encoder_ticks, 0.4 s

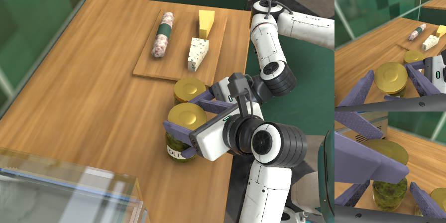R joints 81 28 -78 129 -144 84 73, 491 13 974, 74 34 -57, 42 -91 0, 106. L joints 70 31 -40 129 -121 91 38, 476 33 1076, 63 -52 -57, -64 -77 0, 87. Torso joints 282. Camera 394 440 1620, 18 -59 -79, -97 -25 -4
2974,2367,1155,3514,409,3008,2878,106,2839,2406,1593,3518,676,3083,2480,87,282

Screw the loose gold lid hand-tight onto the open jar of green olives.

2941,2331,1113,3513,333,3067,2948,106,2817,2436,1635,3510,763,3040,2385,77,282
